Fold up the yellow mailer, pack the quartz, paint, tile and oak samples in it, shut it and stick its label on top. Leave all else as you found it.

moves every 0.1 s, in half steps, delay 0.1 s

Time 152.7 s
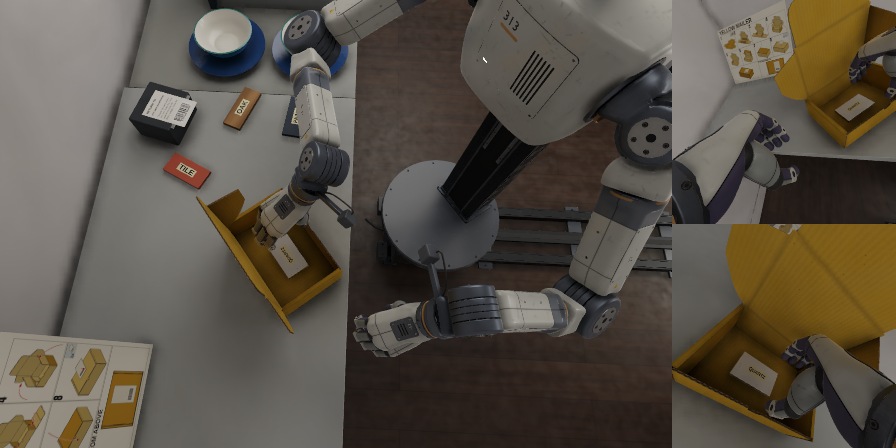C571 R475709318498600502419499442069t515505624i521589625m504589626r488589622l472590609e489675412 L521696271489597523590500543040t515480625i521426625m504426626r488425622l473423609e618694276

R460488627497500496500 L500500500
R449496625500502498500e495474631
R468502628500508498500e506472625
R494508633500518498500e518474625
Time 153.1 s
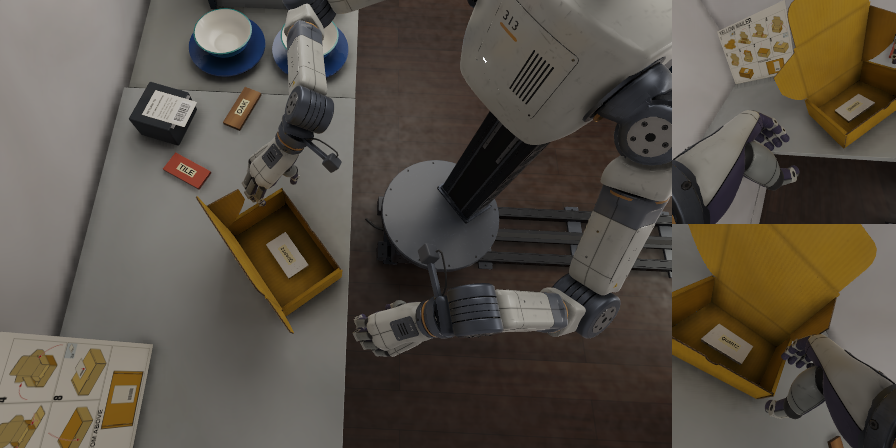C571 R468706342499600500418499443069t515505624i521589625m504589626r488589622l472590609e487672437 L521696271489597523590500543040t515480625i521426625m504426626r488425622l473423609e618694276

R513516638500530500500e529478619
R516522635502542500500e536480607
R518528635502550500500e538476597
R518530633502556498500
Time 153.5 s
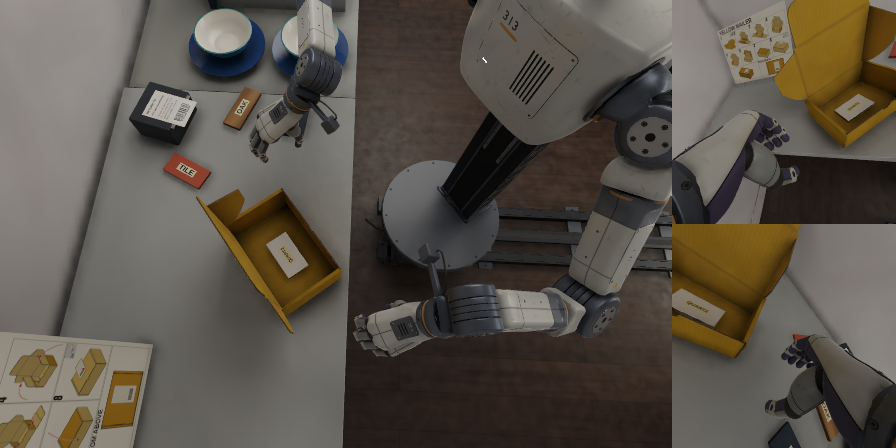C571 R470710369500600500407500462069t515505624i521589625m504589626r488589622l472590609e492667460 L521696271489597523590500543040t515480625i521426625m504426626r488425622l473423609e618694276

R520532635500562500500
R519530629500562500500
R517528615502554500500
R513524593502544500500
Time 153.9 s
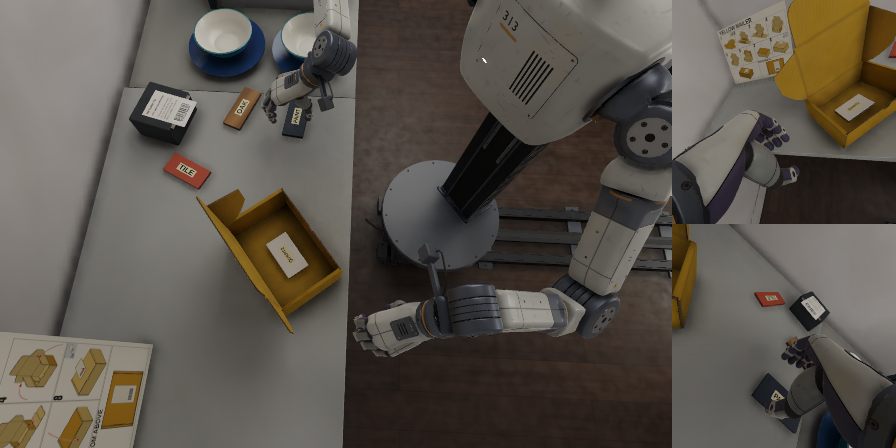C571 R474715395500600499400500502069t515505624i521589625m504589626r488589622l472590609e500661477 L521696271489597523590500543040t515480625i521426625m504426626r488425622l473423609e618694276

R508514553502526500500
hold
hold
R500502498
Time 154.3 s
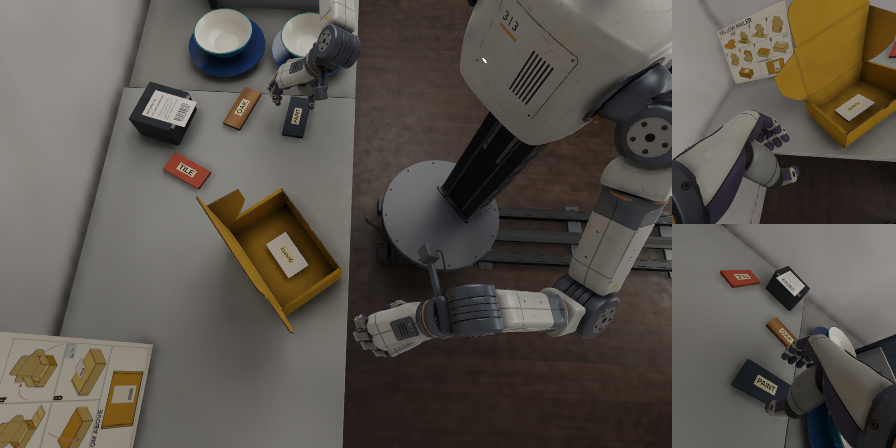C571 R476718404499600500402499517069t515505624i521589625m504589626r488589622l472590609e503656483 L521696271489597523590500543040t515480625i521426625m504426626r488425622l473423609e618694276

hold
hold
R500538500
R500574498
R502580500
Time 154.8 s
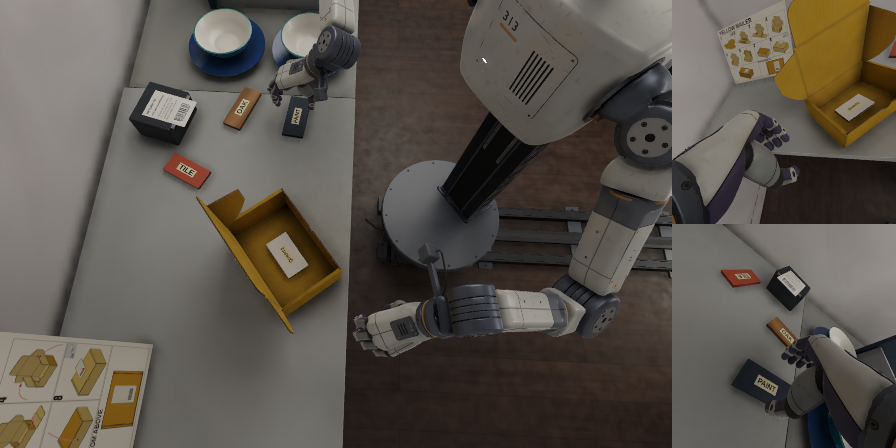C571 R475720404500600500401500517069t515505624i521589625m504589626r488589622l472590609e503658482 L521696271489597523590500543040t515480625i521426625m504426626r488425622l473423609e618694276

R500554500t500505500i500495500m500495499r500495500l500495500
R500532500
R500520500i501495500m500495500r500495500l500496500
R500510500t500504500i501495500m500495500r500495500l500495500
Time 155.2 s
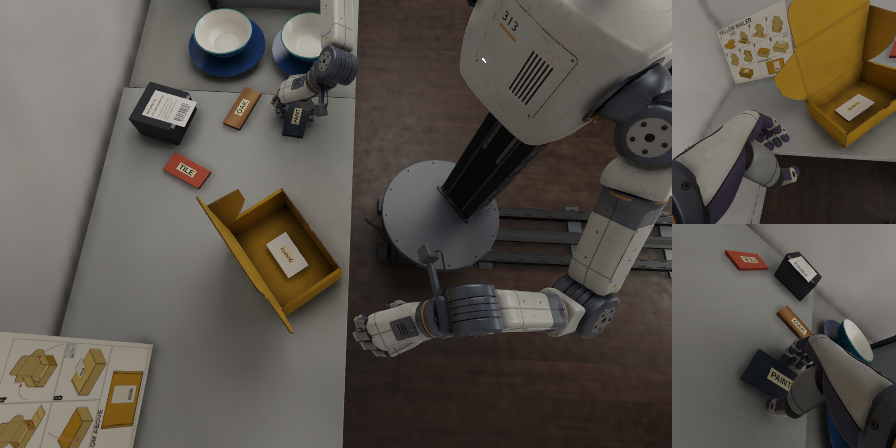C571 R476732404500600500401500517061t515508624i520585625m504585625r488585622l473586609e505663481 L521696271489597523590500543040t515480625i521426625m504426626r488425622l473423609e618694276

Rt500504500i500495500m500495500r500495500l500495500
Ri500495500m500495500r500495500l500495500
Rt500505500i500495500m500495500r500495500l500495500
Rt501500500i500495500m500499500r500495500l500495500
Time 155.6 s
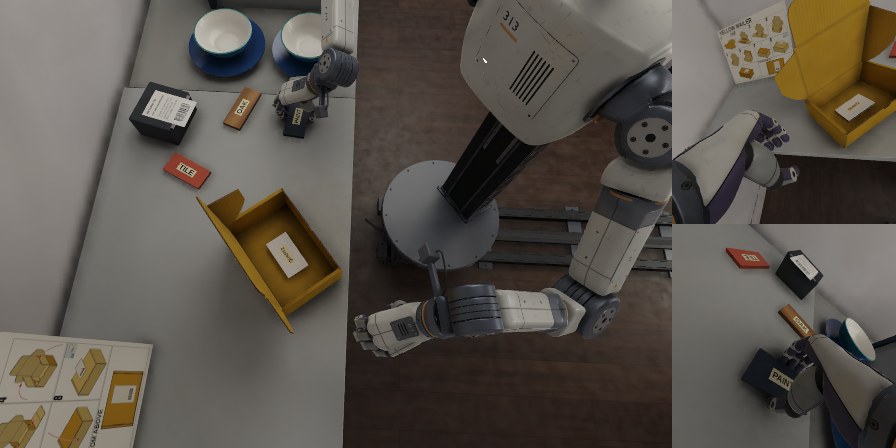C571 R476733404500600500401500517055t515510624i521580625m504580625r488579622l473580609e505664481 L521696271489597523590500543040t515480625i521426625m504426626r488425622l473423609e618694276

Rt500505500i500498500r500499500l500497500
Rt501517498i500494499m500497499r500498500
R500494500t501528495i499488498m500494498r500497499
R500482500t502531494i499486497m500493498r500496499e494486501
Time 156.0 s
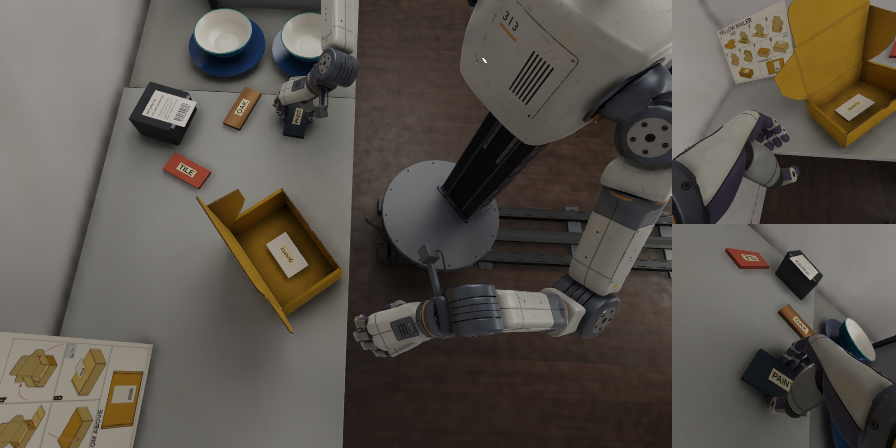C571 R476733404500600500401500517052t515511624i521578625m504578625r487577622l473576609e505664481 L521696271489597523590500543040t515480625i521426625m504426626r488425622l473423609e618694276

R499462494500498500500t501530494i499483497m500490498l500499500
R499446484500494500500l500498500
R497434460500484500500
R492428430500472500500i500483497
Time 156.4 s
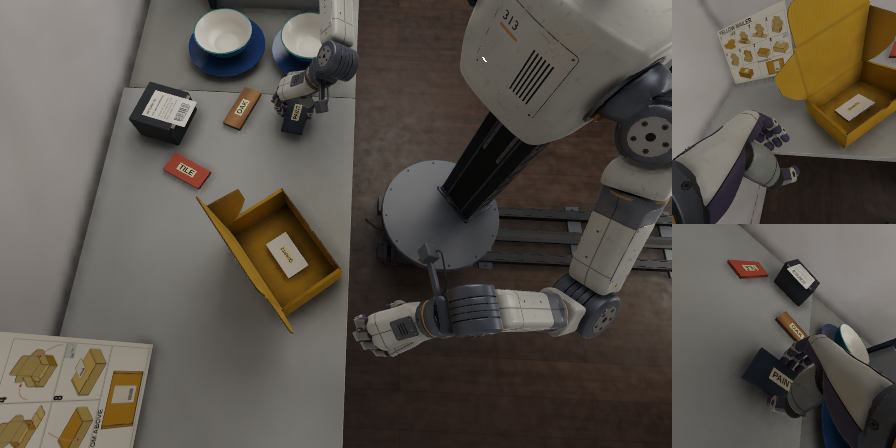C571 R475725402500600500401500514050t516512624i520578625m504578625r487577621l473574609e503661481 L521696271489597523590500543040t515480625i521426625m504426626r488425622l473423609e618694276

R487426407500462500500
R487434395500458500500
R488444388500456500500
R487458384500454500500e459522420
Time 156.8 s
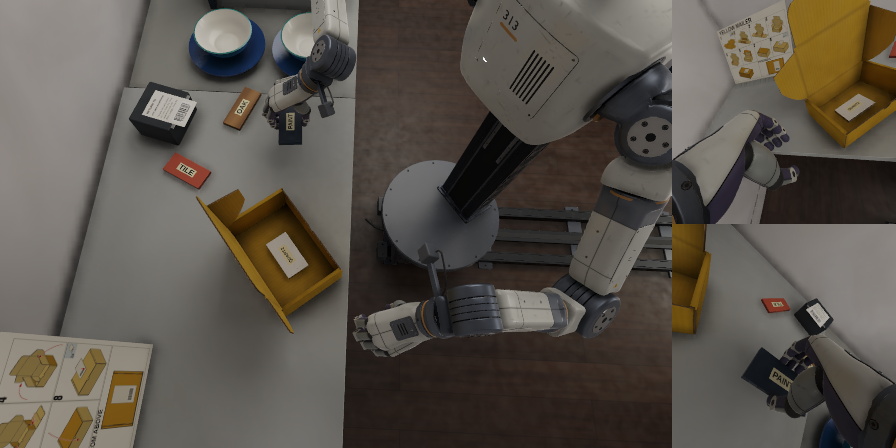C571 R473712384500600500401500489050t516512624i521578625m504578625r487577621l473574609e498664473 L521696271489597523590500543040t515480625i521426625m504426626r488425622l473423609e618694276

R487468380500452500500e460518416
R486476379500452500500t500530494e464514415
R488482376498454500500e470514412
R488486376498458500500
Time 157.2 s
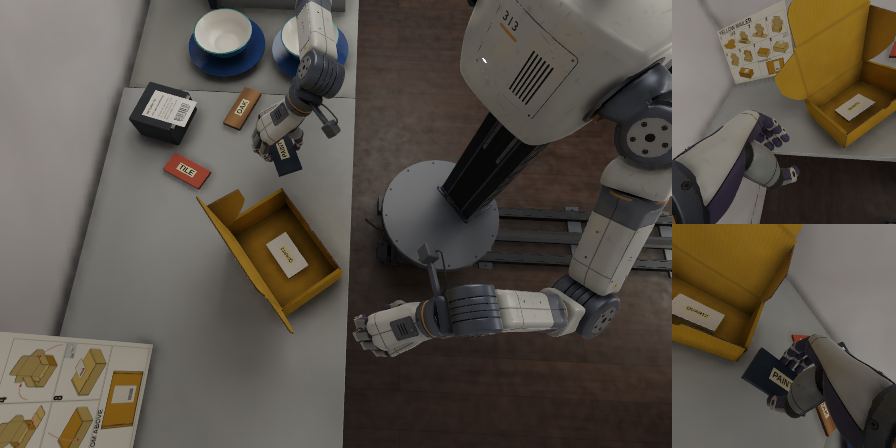C571 R470706361500600501409500458050t515512624i521578625m504578625r487577621l473574609e490668456 L521696271489597523590500543040t515480625i521426625m504426626r488425622l473423609e618694276

R500492378498468500500
R517498381
R532504384500494500500
R541508387e504516386
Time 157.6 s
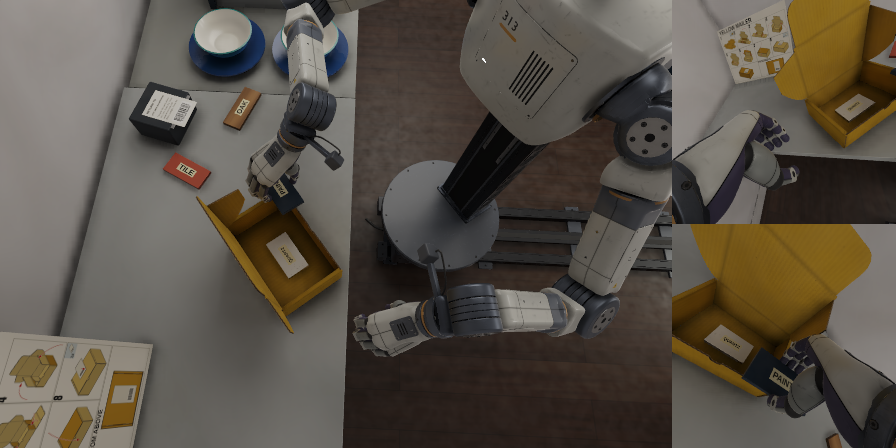C571 R471704337500600500418500442050t515512624i521578625m504578625r487577621l473574609e486672436 L521696271489597523590500543040t515480625i521426625m504426626r488425622l473423609e618694276

R531514389e511510390
R507528391e516506398
R488552409e520512419
R485582442e524524455
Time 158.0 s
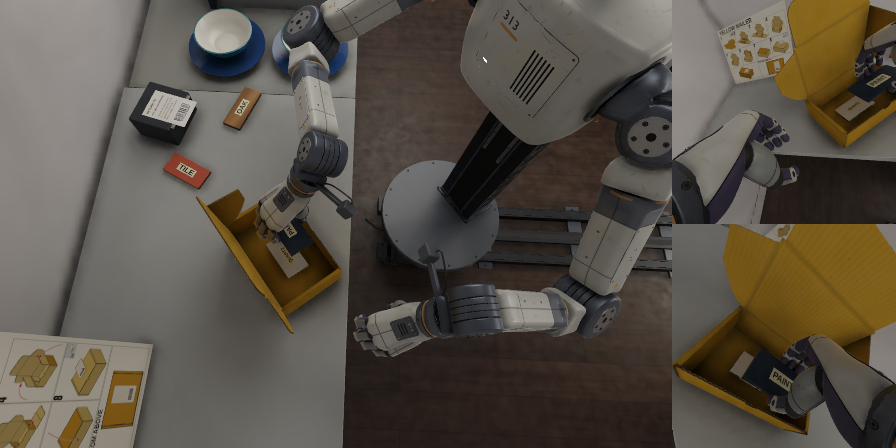C571 R475708315500600501419501442050t515512624i521578625m504578625r487577621l473574609e488674414 L521696271489597523590500543040t515480625i521426625m504426626r488425622l473423609e618694276

R491596473t500530494e526532485
R497590492e522532500
R498568500e515524505
R498544502
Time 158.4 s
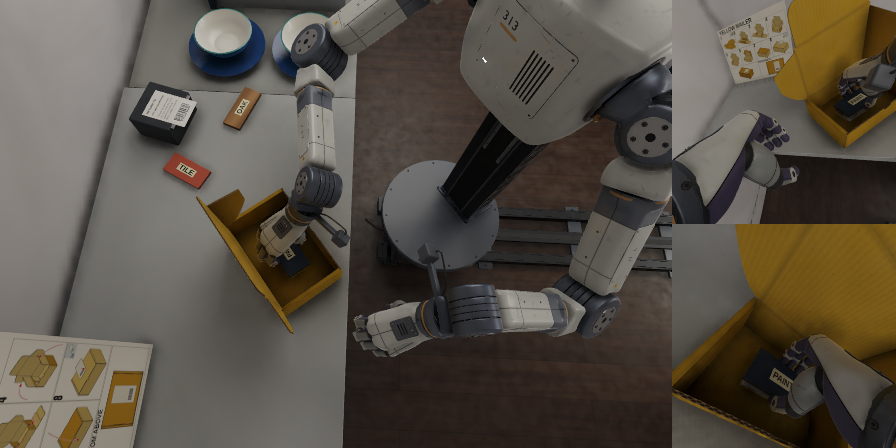C571 R474725309500600501419500442050t514513624i521578625m504578625r487577621l473574609e492679407 L521696271489597523590500543040t515480625i521426625m504426626r488425622l473423609e618694276

R498522500
R500510502
hold
hold
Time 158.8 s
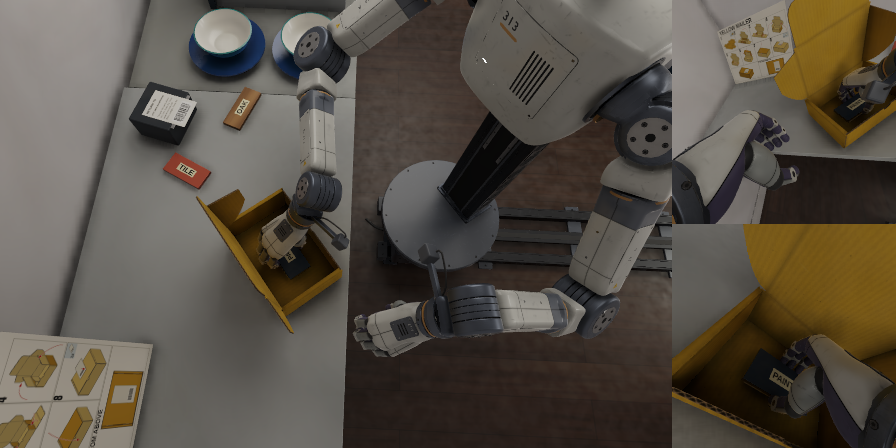C571 R474729309500600500419500442050t514512624i521578625m504578625r487577621l473574609e494681407 L521696271489597523590500543040t515480625i521426625m504426626r488425622l473423609e618694276

hold
Rt500523496i500488498m500493498r500498500
Rt500508500i500496500m500497500r500499500
Rt500499500i500501500m500501500r500501500l500501500
Rt500497500i500503500m500503500r500503500l500504500
Rt500496500i500505500m500505500r500505500l500506500
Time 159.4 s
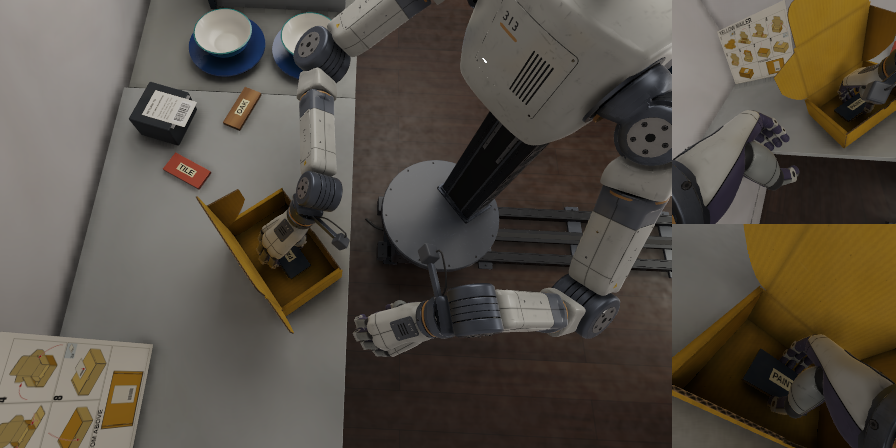C571 R474729309499600500419500442053t514511624i521578625m504579625r487578621l473574609e494681408 L521696271489597523590500543040t515480625i521426625m504426626r488425622l473423609e618694276

Rt501492500i500510500m500510500r500511500l500515500
Rt501495500i500507500m500507500r500509500
Rt501498500r500505500
Rt500501500
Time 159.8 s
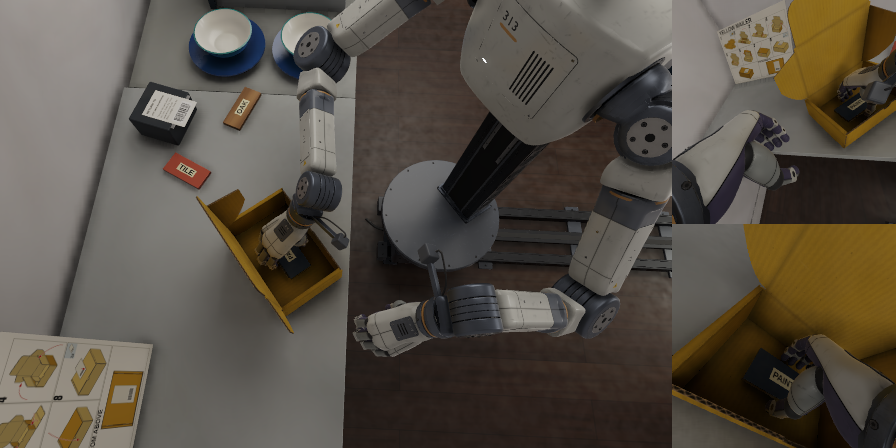C571 R474730309500600500419500442068t515504624i521588625m504588625r487588621l472589609e494681408 L521696271489597523590500543040t515480625i521426625m504426626r488425622l473423609e618694276

hold
Rt500501500
hold
R500496500
R500486500
R500470500
R500436502
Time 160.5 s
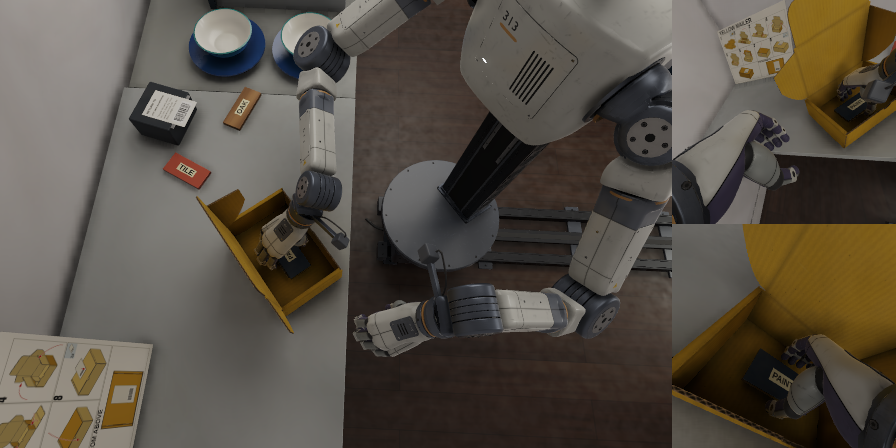C571 R474729309500600500419500442068t515505624i521588625m504588625r487589621l473589609e493681408 L521696271489597523590500543040t515480625i521426625m504426626r488425622l473423609e618694276

R502406512l500501500
R510402543e472468536
R515424581500500500500l500501500e472476570
R504452611e476484604
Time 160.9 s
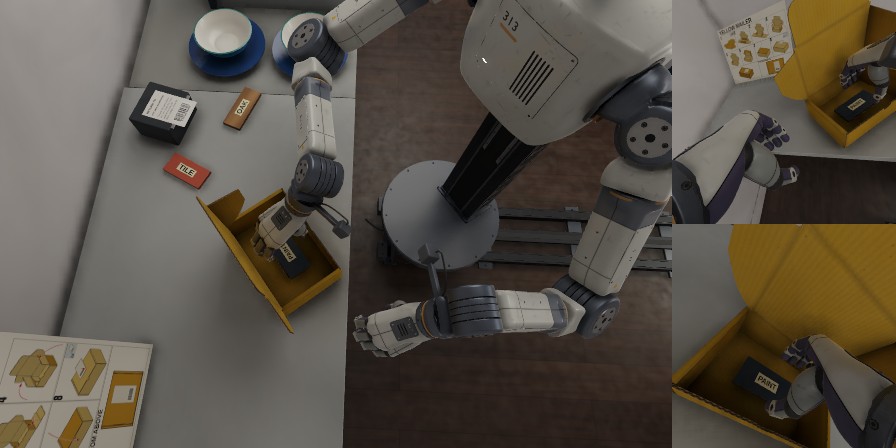C571 R475713312500600500419500442068t515505624i521588625m504588625r487589621l473590609e490676410 L521696271489597523590500543040t515480625i521426625m504426626r488425622l473423609e618694276

R486474624e485486621
R457490622e492480625
R433498612e497472618
R407506594502494498500e498466602
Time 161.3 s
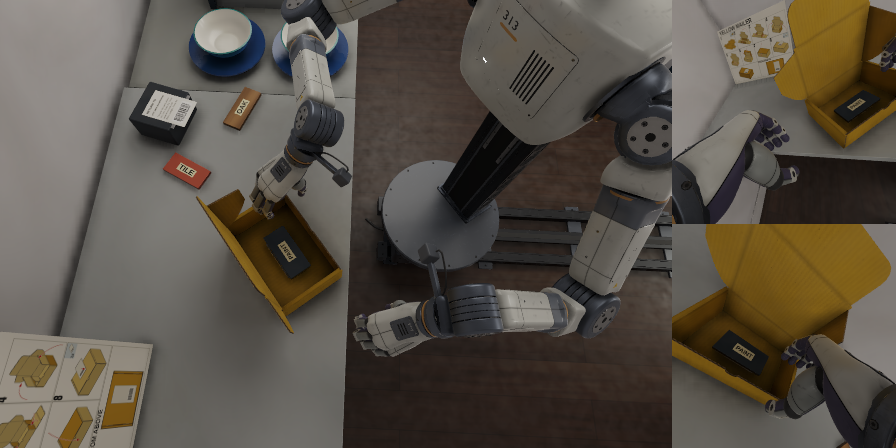C571 R472706335499600500419499442068t515505624i521588625m504588625r487589621l473589609e486673432 L521696271489597523590500543040t515480625i521426625m504426626r488425622l473423609e618694276

R391512574502486498500
R376518559500480500500
R373520549500476500500
R372526545500474500500
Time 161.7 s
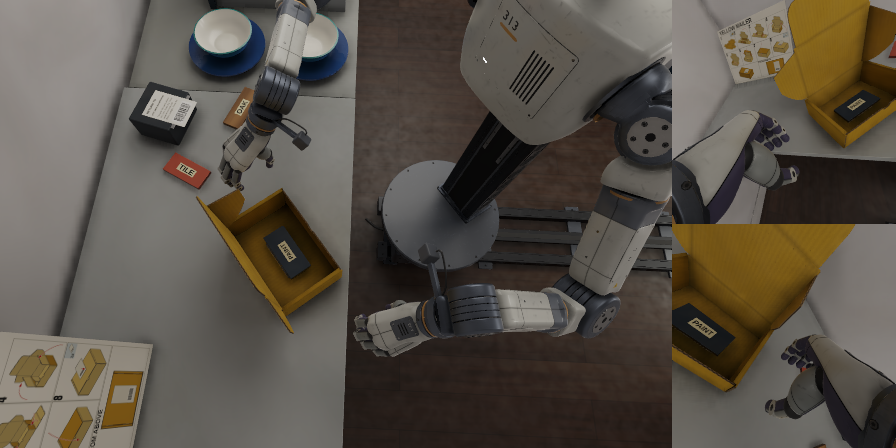C571 R452708351500600500423500436068t515505624i521588625m504588625r487589621l473589609e486666448 L521696271489597523590500543040t515480625i521426625m504426626r488425622l473423609e618694276

R371526541498472500500
R371528539498470502500
R372528535498468502500
R386528531500470502500
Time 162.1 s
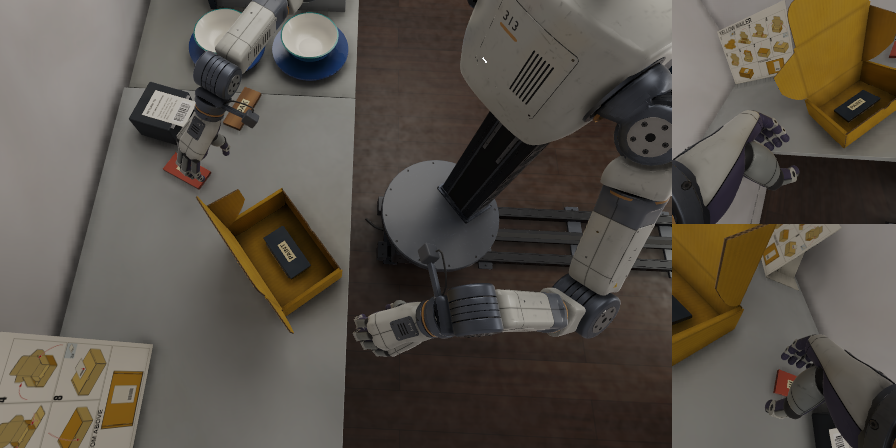C571 R427713359501600500437500422068t515505624i521588625m504588625r487589621l473589609e485663449 L521696271489597523590500543040t515480625i521426625m504426626r488425622l473423609e618694276

R405522525500476502500
R444514516500484502500
R477506506
hold
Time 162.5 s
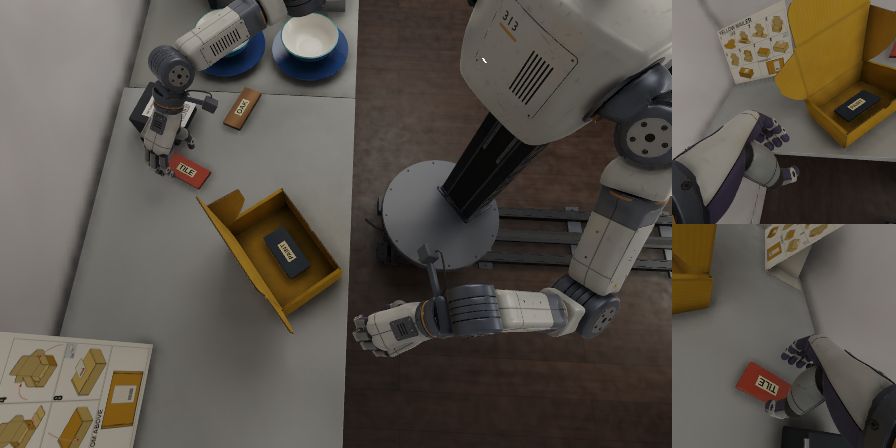C571 R408718364501600499451500413068t515505624i521588625m504588625r487589621l473589609e482662437 L521696271489597523590500543040t515480625i521426625m504426626r488425622l473423609e618694276

hold
R500500502
hold
hold
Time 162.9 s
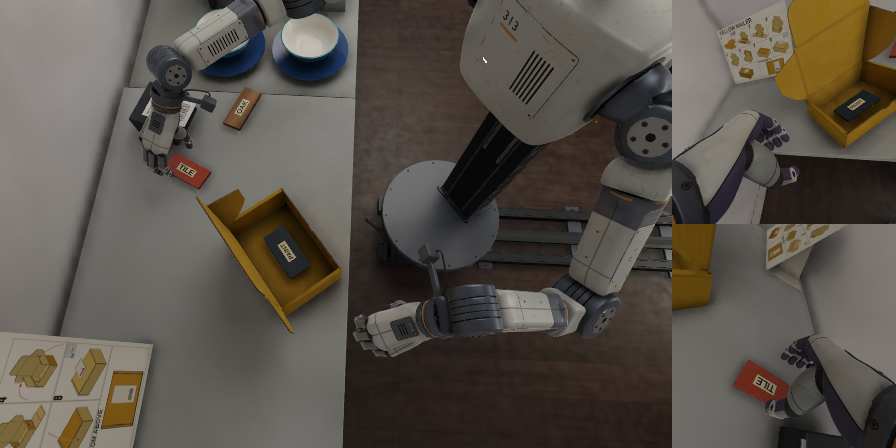C571 R408718365500600500452500413068t515505624i521588625m504588625r487589621l473589609e482662436 L521696271489597523590500543040t515480625i521426625m504426626r488425622l473423609e618694276

R500500502
hold
hold
hold
R502540498
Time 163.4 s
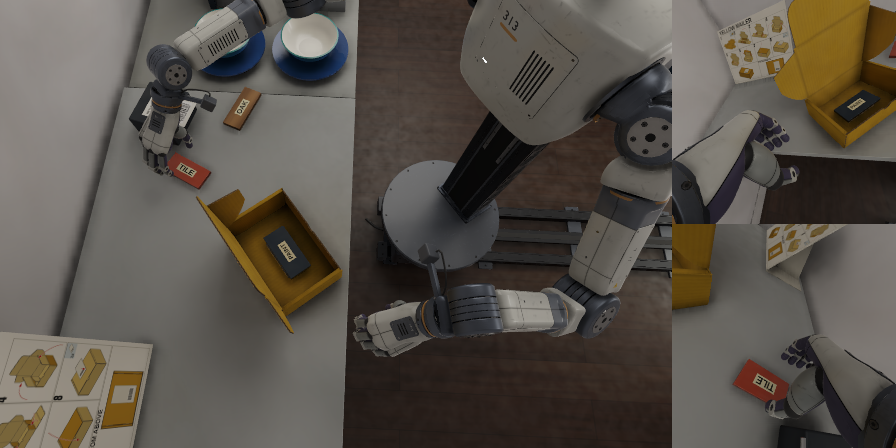C571 R408718365500600500451500413068t515505624i521588625m504588625r487589621l473589609e482662437 L521696271489597523590500543040t515480625i521426625m504426626r488425622l473423609e618694276

R502574498
R502580498
R500554498t500505500i500495500m500495500r500494500l500497500
R500534500l500497500
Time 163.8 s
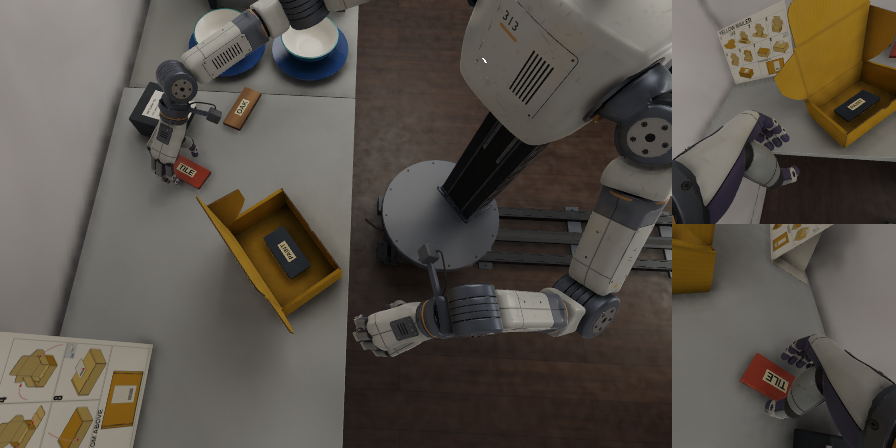C571 R408729365500600500451500413068t515505624i521588625m504588625r487589621l473589609e483666433 L521696271489597523590500543040t515480625i521426625m504426626r488425622l473423609e618694276

R502520502t500505500i500495500m500495500r500495500l499498500
R500510502t500504500i500495500m500495500r500495500l499501499
R500504500t500504500i500495500m500495500r500495500l499503498
Rt500504500i500495500m500495500r500495500
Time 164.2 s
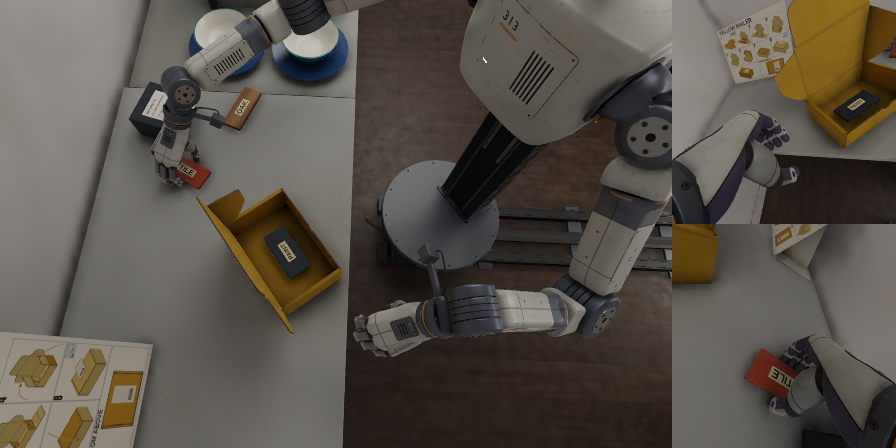C571 R408733365500600500451499413055t515511624i521581625m504581625r487581621l473582611e484668431 L521696271489597523590500543040t515480625i521426625m504426626r488425622l473423609e618694276

Rt500499500i500495500m500495500r500495500l499508498
Rt500504500i500498500m500499500r500495500
Rt501517498i500494499m500497499r500499500
Rt502529495i500489498m500495499r500498500l500501500
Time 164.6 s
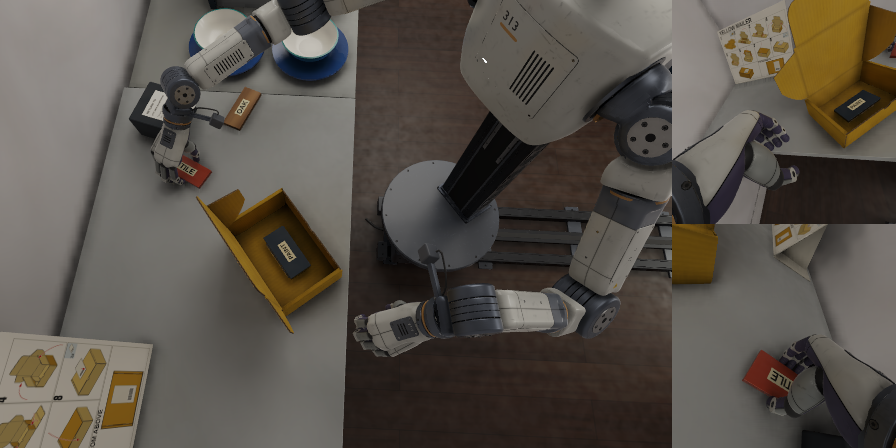C571 R408733365500600500451500413052t515511625i521578626m504578625r487576621l473589609e484668431 L521696271489597523590500543040t515480625i521426625m504426626r488425622l473423609e618694276

R500494500t502531494i500486498m500494499r501497500
R500482500t501530493i500483497m500491498
R506464497500502500500m500490498e494482523
R515446495500504500500r500495499
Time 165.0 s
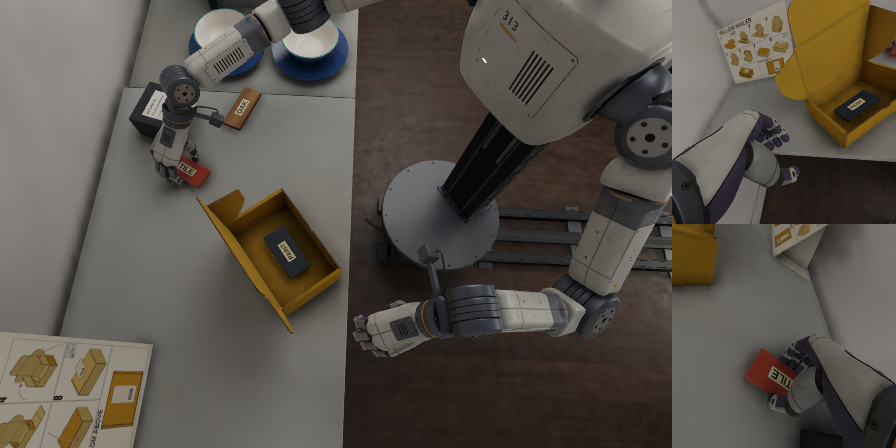C571 R408731365500600500451500413049t516514624i521579625m504579626r488578622l473589609e484668432 L521696271489597523590500543040t515480625i521426625m504426626r488425622l473423609e618694276

R537432491500508500500
R566428484500514500500
R591430475500518500500
R605436471500522500500
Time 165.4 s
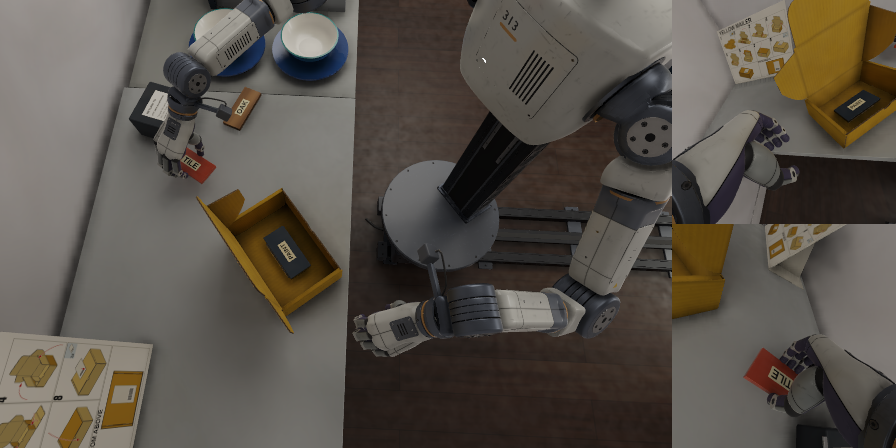C571 R417719362499600500446500416049t516514624i521579625m504579626r487577621l473589609e483664442 L521696271489597523590500543040t515480625i521426625m504426626r488425622l473423609e618694276

R610444468500522498500
R612456466500524498500
R613466461500524498500
R614474455500526498500
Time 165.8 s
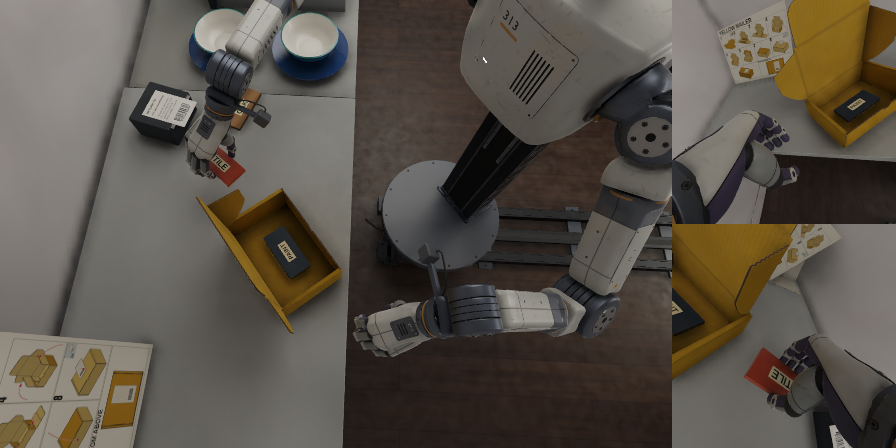C571 R438708356499600500433500426049t516515624i521579625m504579626r488576621l473589609e485662451 L521696271489597523590500543040t515480625i521426625m504426626r488425622l473423609e618694276

R615480451500526498500
R612484447500526498500
R607488438500520500500e496528434
R598494425500514500500e495528418
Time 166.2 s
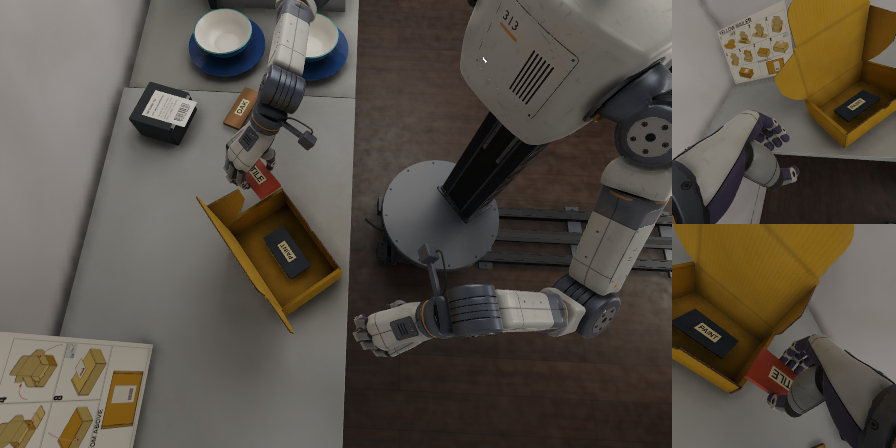C571 R461705347500600500421500439049t516515624i521579625m504579626r488575621l473589609e486666446 L521696271489597523590500543040t515480625i521426625m504426626r488425622l473423609e618694276

R583500410e498526401
R563504397e504524389
R537512388e508518385
R506520385t500529494i499482497m501489497e512510388
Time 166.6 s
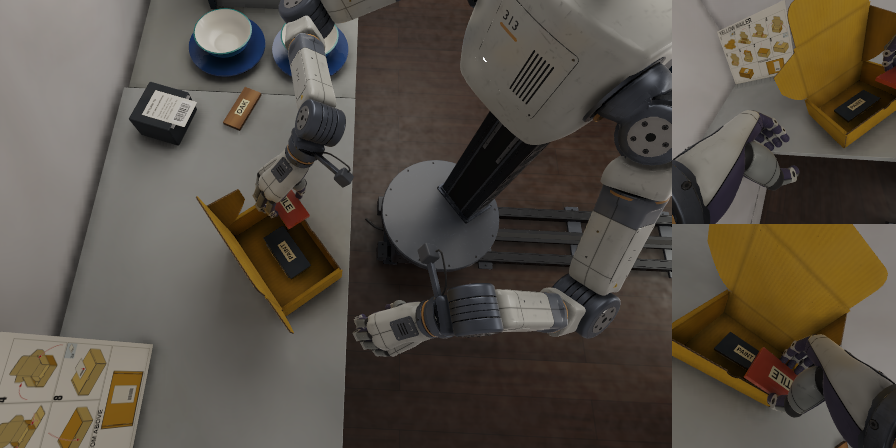C571 R476705329500600500419500442049t516515624i521579625m504579626r488575621l473589609e485671428 L521696271489597523590500543040t515480625i521426625m504426626r488425622l473423609e618694276

R488542399e516510410
R483570428
R489586461
R493584485
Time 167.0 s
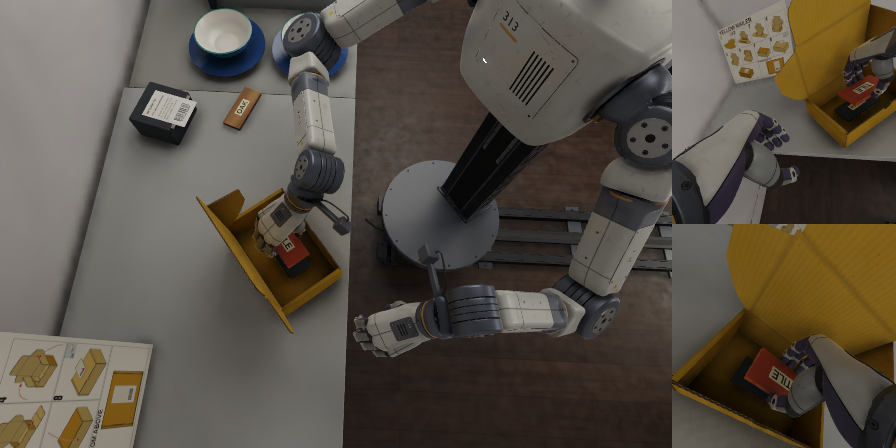C571 R474715311500600501419500442049t515514624i521578625m504579626r488575621l473589609e488674409 L521696271489597523590500543040t515480625i521426625m504426626r488425622l473423609e618694276

R497564496
R498542502
R500522502
R500510502
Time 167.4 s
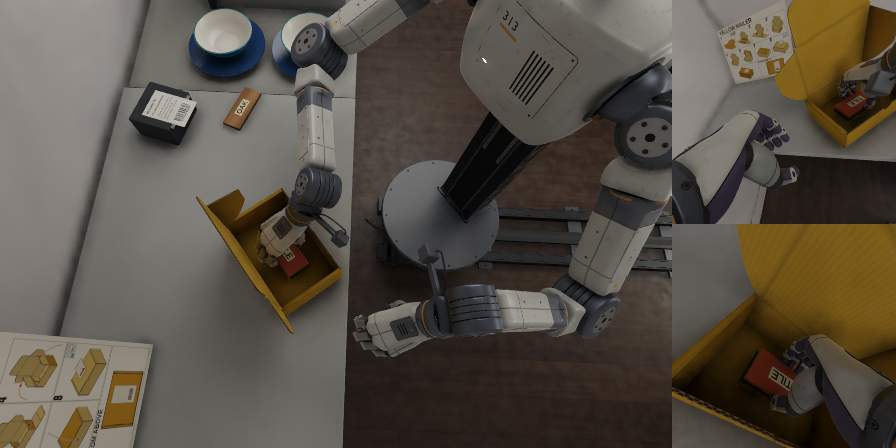C571 R473726310499600500419500442049t515514625i521578626m504578626r488575621l473589609e492679408 L521696271489597523590500543040t515480625i521426625m504426626r488425622l473423609e618694276

R500508502500500498500
Rt501530493r500500501
hold
R500500500500500500500
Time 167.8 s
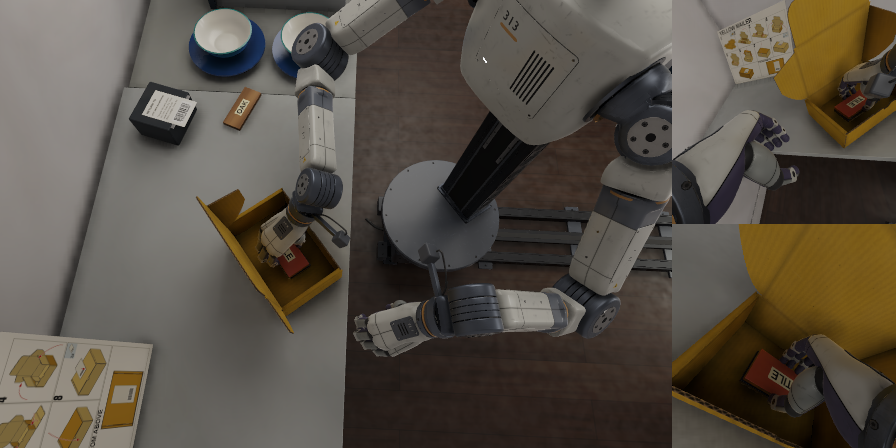C571 R474726309499600500419499442049t515514624i521578626m504578626r487575620l473589609e492679408 L521696271489597523590500543040t515480625i521426625m504426626r488425622l473423609e618694276

hold
hold
hold
R500500500500500500500
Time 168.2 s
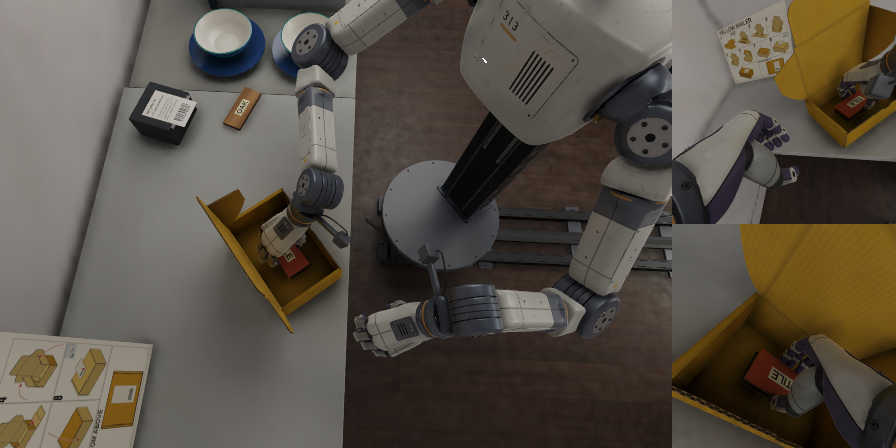C571 R474726309498600500419499442049t515514624i521578626m504579626r487575620l473589609e492679408 L521696271489597523590500543040t515480625i521426625m504426626r488425622l473423609e618694276

hold
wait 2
Rt502528494i500483497
R500504500500500498500t501514498i500492499m500495499
R498506502499500496500t500499500i500501500m500501500
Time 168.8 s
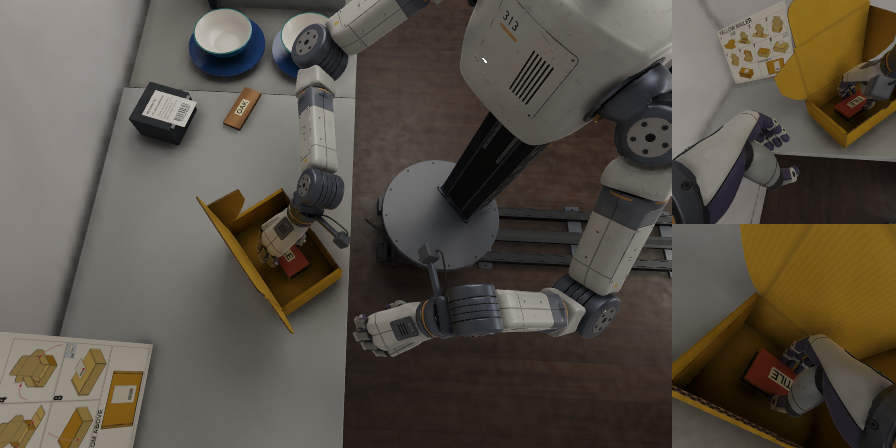C571 R474726309498600501419499442049t515514624i521578626m504579626r487575621l473589609e492679407 L521696271489597523590500543040t515480625i521426625m504426626r488425622l473423609e618694276

R498508502t500498500i500502500m500502500r500503500l500502499
Rt500496500i500504500m500504500r500505500l500504498
R498506502500500498500t500491500i500510500m500510500r500511501l500509497
Rt500493500i500508500m500507500r500514501l500505498
